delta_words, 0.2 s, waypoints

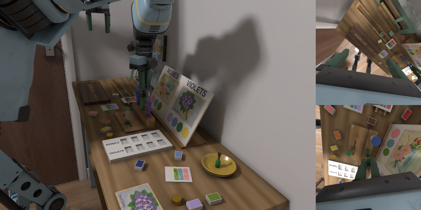R -44 293 839, 0 100 0, 59 -1 81, 13. L -278 121 1137, 0 100 0, 82 0 -57, 110. Base. Camera 443, 2 41 91, 100 -4 0

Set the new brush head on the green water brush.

R left 1 down 4 close 13 B500500500
